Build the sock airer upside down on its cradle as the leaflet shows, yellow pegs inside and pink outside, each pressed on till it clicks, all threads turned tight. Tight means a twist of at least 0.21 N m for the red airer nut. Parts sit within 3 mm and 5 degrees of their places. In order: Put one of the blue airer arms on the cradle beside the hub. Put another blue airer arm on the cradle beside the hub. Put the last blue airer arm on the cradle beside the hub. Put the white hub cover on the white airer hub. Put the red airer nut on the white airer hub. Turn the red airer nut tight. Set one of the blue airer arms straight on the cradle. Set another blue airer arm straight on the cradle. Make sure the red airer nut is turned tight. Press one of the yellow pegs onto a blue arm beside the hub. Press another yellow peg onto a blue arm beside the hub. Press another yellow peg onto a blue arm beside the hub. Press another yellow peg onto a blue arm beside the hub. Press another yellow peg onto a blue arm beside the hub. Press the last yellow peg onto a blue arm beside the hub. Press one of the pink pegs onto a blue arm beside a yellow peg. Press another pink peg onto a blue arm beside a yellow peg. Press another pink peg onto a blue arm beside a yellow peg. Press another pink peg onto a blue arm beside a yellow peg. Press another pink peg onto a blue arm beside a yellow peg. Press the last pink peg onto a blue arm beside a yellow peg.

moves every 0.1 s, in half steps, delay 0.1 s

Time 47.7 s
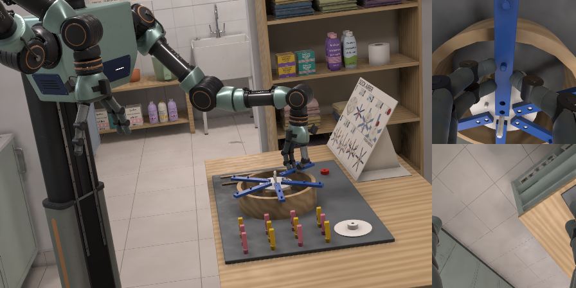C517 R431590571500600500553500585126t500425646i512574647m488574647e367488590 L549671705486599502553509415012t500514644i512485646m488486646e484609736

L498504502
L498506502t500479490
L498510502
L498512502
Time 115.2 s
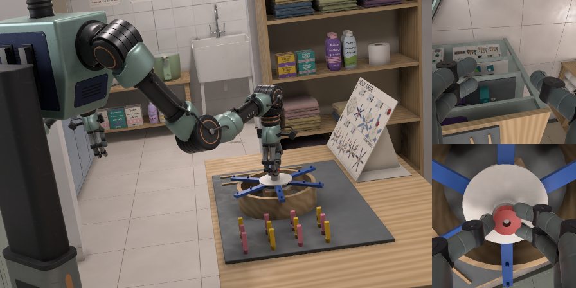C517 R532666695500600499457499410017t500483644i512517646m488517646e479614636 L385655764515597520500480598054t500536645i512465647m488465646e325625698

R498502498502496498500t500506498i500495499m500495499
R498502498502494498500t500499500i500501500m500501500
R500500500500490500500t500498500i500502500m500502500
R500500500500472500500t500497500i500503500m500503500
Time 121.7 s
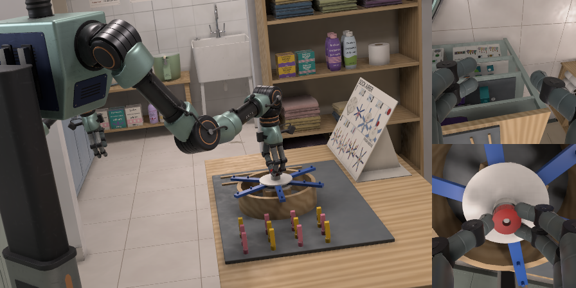C517 R531667695500600500540500409017t500483645i512518646m488517646e479614636 L384655764515597520500480598054t500536645i512465647m488465646e325625698

R504504501502608500500
R504504499500590500500
R502504498500554500500
R502504498500524500500
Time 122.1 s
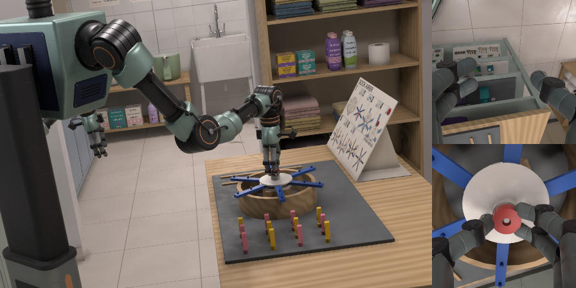C517 R532667695500600500462500408017t500483645i512519646m488517646e479614636 L384655764515597520500480598054t500536645i512465647m488465646e325625698

hold
hold
R500500498
hold
hold
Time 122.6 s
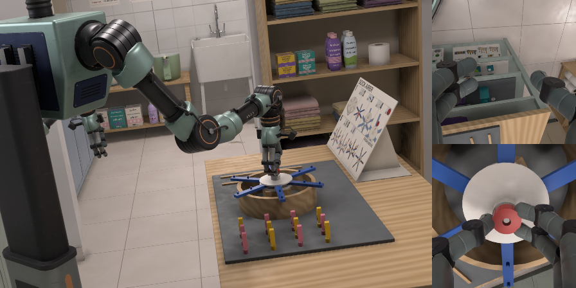C517 R532667695500600500457500410017t500483645i512519646m488517646e479614636 L384655764515597520500480598054t500536645i512465647m488465646e325625698

hold
R498498498
hold
hold
hold
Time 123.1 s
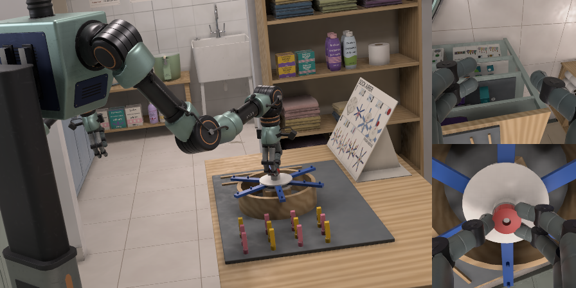C517 R532667695500600500457500410017t500483645i512519646m488517646e479614636 L385655764515597520500480598054t500536645i512465647m488465646e325625698

Rt500528485i500477491m500479491
R500500498500498500500t500514494i500489496m500489496
R500502498500496500500t500499500i500500501m500500501
R500502498500496500500t500498500i500501500m500501500
R500500498500492500500t500498500i500503500m500503500
R500500498500472500500t500497500i500504500m500504500
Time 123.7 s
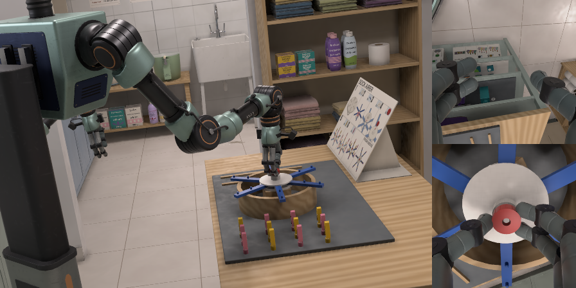C517 R532667695500600500459500409021t500481645i512520646m488518646e479614636 L384655764515597520500480598054t500536645i512465647m488465646e325625698

R500498500500448500500t500493500i500507500m500507500
R498496500502418500500t500493500m500506500
R496494497502394500500i500503500
R497494496500380500500
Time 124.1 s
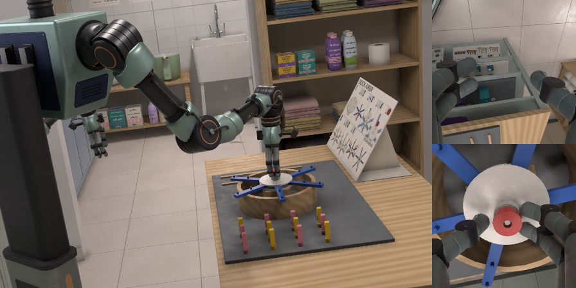C517 R532667695500600500483499402030t500476645i512525646m488523646e479614636 L385655764515597520500480598054t500536645i512465647m488465646e325625698

R496494497500380498500
R496496499500380500500
R496498497500378500500
R499498496500378500500
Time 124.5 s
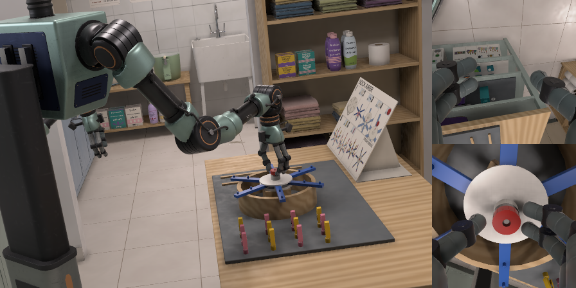C517 R532666695500600500560500420036t500473645i512527646m488526646e479614635 L385655764515597520500480598054t500536645i512465647m488465646e325625698

R499498496500380500500
R499498496500380500500
R498498498500378500500
R499498496500380500500
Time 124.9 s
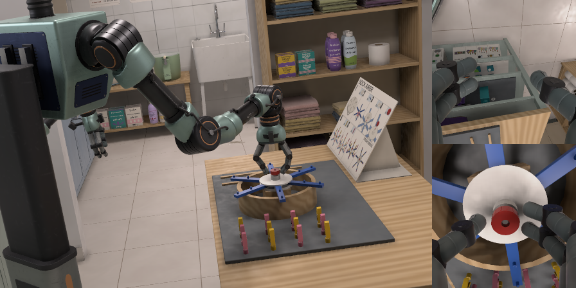C517 R531666695500600500600500503036t500473645i512527646m488526646e479614635 L385655764515597520500480598054t500536645i512465647m488465646e325625698

R500498498500378500500
R501498496500380500500
R500498498500380500500
R500498498500380500500
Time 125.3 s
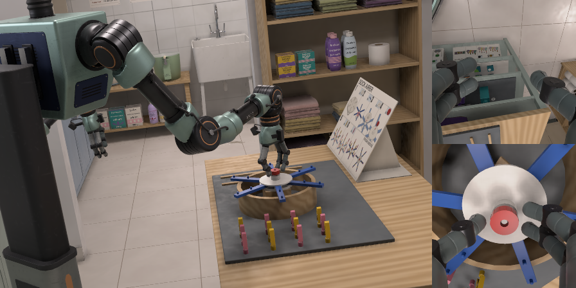C517 R532666695500600500563500578036t500473645i512527646m488526646e479614635 L385655764515597520500480598054t500536645i512465647m488465646e325625698

R500498498500378500500
R500498498500378500500
R500498498500380500500
R500498500500380500500
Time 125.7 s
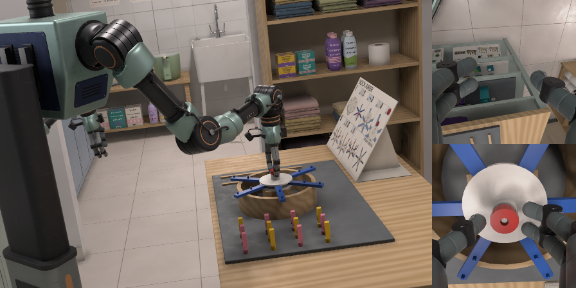C517 R532666694500600500484500599036t500473645i512527646m488526646e479614635 L385655764515597520500480598054t500536645i512465647m488465646e325625698

R500498500500380500500
R498498500500380500500
R498498500500382500500
R498498500500394500500
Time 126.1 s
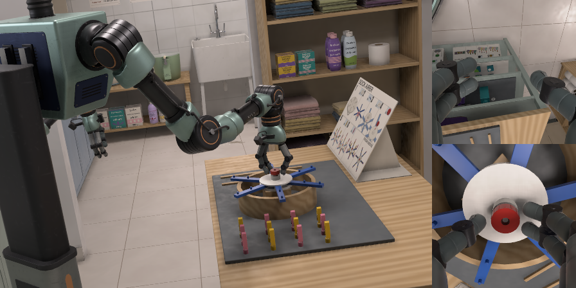C517 R532666695500600500415500553036t500473645i512527646m488526646e480614635 L385655764515597520500480598054t500536645i512465647m488465646e325625698

R500498500500410500500
R498498500500446498500
R498498500500480498500
hold
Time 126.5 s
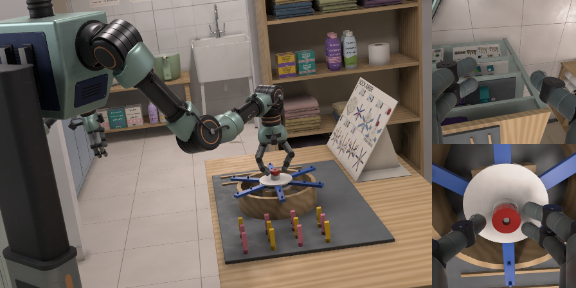C517 R532666695500600500400500495036t500473645i512527646m488526646e480614635 L385655764515597520500480598054t500536645i512465647m488465646e325625698

hold
R498496498500502500500t500503500i500496500m500497500
R498496498500504500500t500511500i500489500m500489500
R500498498500504500500t500511500i500489500m500489500
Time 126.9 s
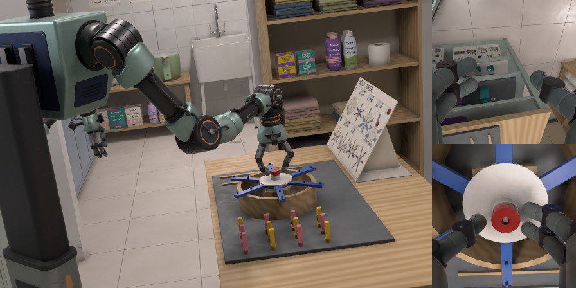C517 R532666695500600500400500494034t500474645i512525646m488525646e479614635 L385655764515597520500480598054t500536645i512465647m488465646e325625698

R500502498500508500500t500503500i500498500m500498500
R498502498500530500500t500511496i500491497m500492497
R499504496500556500500t500521490i500482493m500484493
R498504498502584500500t500529484i500476490m500477490
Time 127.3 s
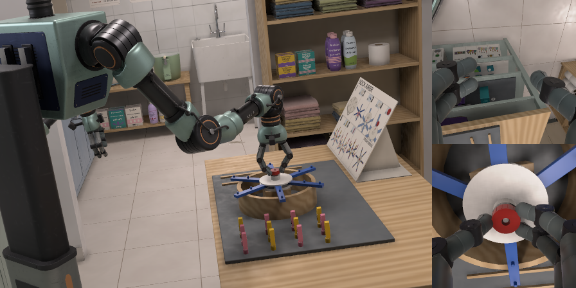C517 R532666695500600500400500509019t500482645i512519646m488518646e479614635 L384655764515597520500480598054t500536645i512465647m488465646e325625698

R498504498502604500500t500529484i500476490
R496504497500616500500
R496502497500620500500t500527485
R496502497500620500500
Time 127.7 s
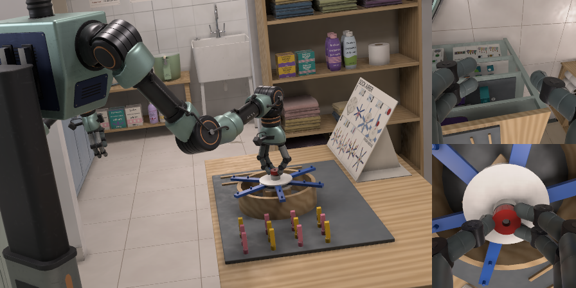C517 R532667694500600500432500573016t500483644i512518646m488516645e479614635 L384655764515597520500480598054t500536645i512465647m488465646e325625698

R496502499500620500500
R496502499500618500500
R496502501500618500500
R496502501500620500500
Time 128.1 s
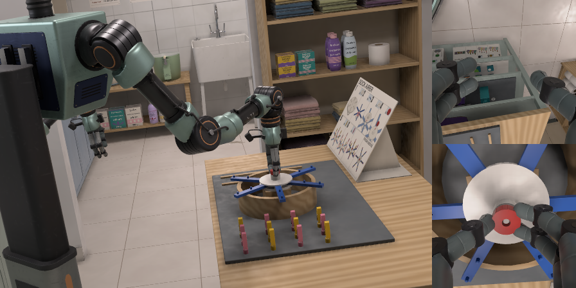C517 R532667694500600500508500600016t500483644i512517646m488516645e479614635 L384655764515597520500480598054t500536645i512465647m488465646e325625698

R496502501500622500500
R498502502502610500500
R497502504502596500500
R497502504500588500500
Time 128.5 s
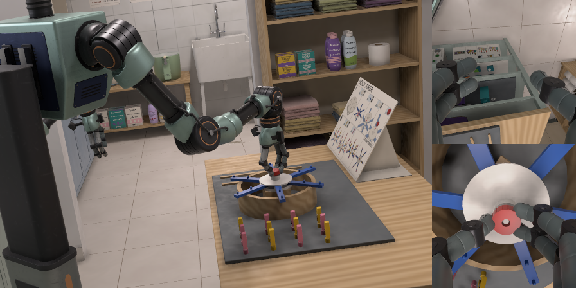C517 R532667694500600500578500563016t500483644i512517646m488516645e479614635 L384655764515597520500480598054t500536645i512465647m488465646e325625698

R497502504500582500500
R499502504500582500500
R499502504500580500500
R499502504500576500500
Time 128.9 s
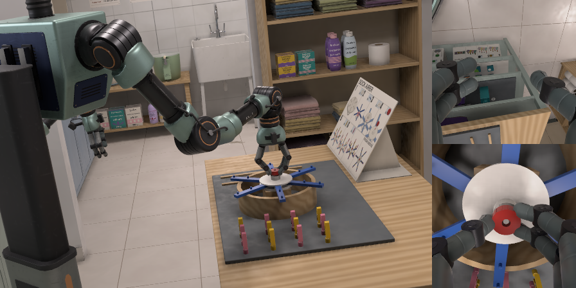C517 R531667694500600500600500510016t500483644i512517646m488516645e479614635 L384655764515597520500480598054t500536645i512465647m488465646e325625698

R500502502502568500500
R500502502502546500500
hold
hold
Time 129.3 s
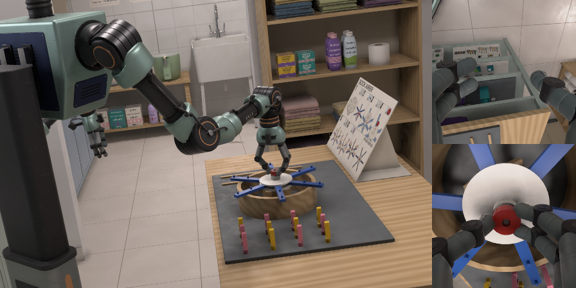C517 R531667695500600500595500470016t500483644i512517646m488516645e479614635 L384655764515597520500480598054t500536645i512465647m488465646e325625698

R502502502500504500500
R502502502500518500500
R502502502500538500500
R502502502500558500500
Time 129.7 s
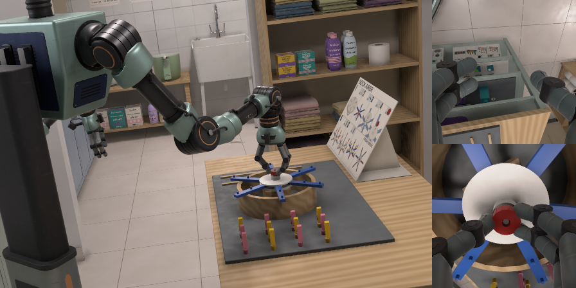C517 R531667695500600500592500461016t500483644i512517646m488516645e479614635 L384655764515597520500480598054t500536645i512465647m488465646e325625698

R502502502502570500500
R502502502502568500500
R502502502500558500500
R502502502500534500500
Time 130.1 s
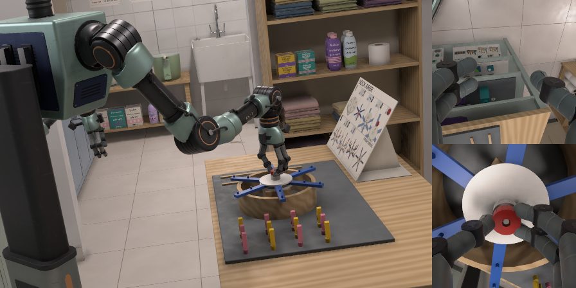C517 R531667695500600500565500424016t500483644i512517646m488516645e479614635 L384655764515597520500480598054t500536645i512465647m488465646e325625698

hold
R502502500502502500500
hold
hold
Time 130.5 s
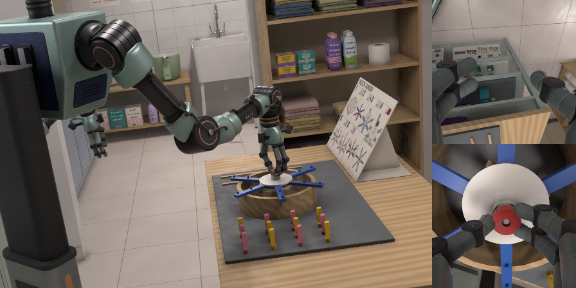C517 R531667695500600500557500418016t500483644i512517646m488516645e479614636 L384655764515597520500480598054t500536645i512465647m488465646e325625698

R502502500500518500500
R502502500500540500500
R502502500500560500500
R502502500502570500500
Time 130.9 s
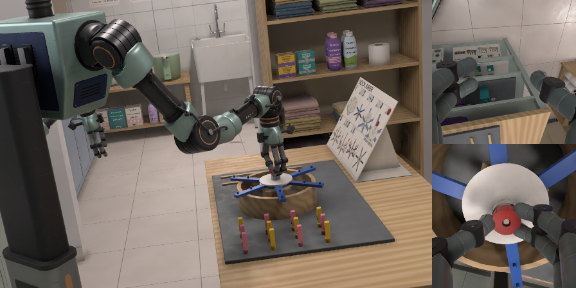C517 R531667695500600500542500409016t500483644i512517646m488516645e479614636 L384655764515597520500480598054t500536645i512465647m488465646e325625698

R502502500502570500500
R502502500502560500500
R502502500500536500500
hold
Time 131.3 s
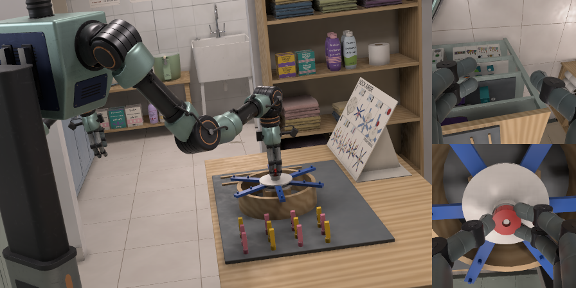C517 R532667695500600500499500400016t500483644i512517646m488516645e479614636 L384655764515597520500480598054t500536645i512465647m488465646e325625698

hold
hold
hold
R502502500502516500500
R502502500502530500500
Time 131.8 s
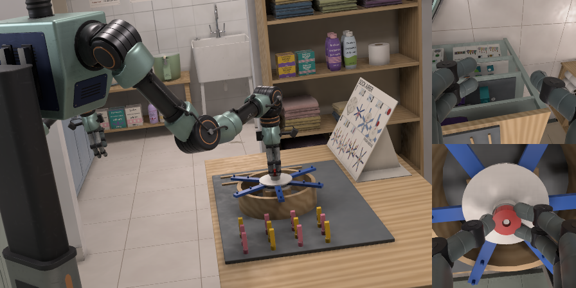C517 R532667695500600500496500400016t500483644i512517646m488516645e479614636 L384655764515597520500480598054t500536645i512465647m488465646e325625698

R502502498500540500500
R502502498500540500500
R502502498500528500500
hold
